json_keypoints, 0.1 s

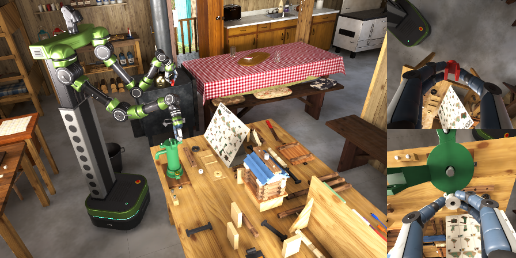R 730 -282 279, 0 0 -100, -49 87 0, 19, tips 0 -18 145, 12 15 146, -12 20 147. L 521 370 371, 0 1 -100, 67 74 1, 18, tips 0 18 144, 12 -17 145, -12 -17 145. Base. Camera 1133 -1572 1190, -20 82 -54, 98 19 -7
{"right": {"points": [730.2, -282.1, 399.2, 739.4, -299.0, 279.1, 720.4, -265.2, 279.2], "thumb": [0.0, -18.4, 145.0], "index": [11.5, 15.0, 146.0], "middle": [-11.5, 19.9, 146.5]}, "left": {"points": [520.7, 368.1, 491.2, 533.6, 384.0, 371.4, 507.8, 355.7, 371.0], "thumb": [0.0, 18.3, 144.0], "index": [11.5, -17.0, 145.4], "middle": [-11.5, -17.4, 144.9]}, "base": [0.0, 0.0, 0.000]}

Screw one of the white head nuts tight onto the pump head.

{"right": {"points": [730.8, -280.2, 400.3, 735.8, -290.9, 280.4, 726.9, -269.9, 280.3], "thumb": [0.0, -3.4, 139.1], "index": [11.5, 8.0, 142.9], "middle": [-11.5, 5.9, 142.0]}, "left": {"points": [520.7, 368.5, 491.4, 528.7, 378.9, 371.6, 512.7, 361.3, 371.3], "thumb": [0.0, -4.9, 134.0], "index": [11.5, 2.9, 136.7], "middle": [-11.5, 5.4, 134.1]}}
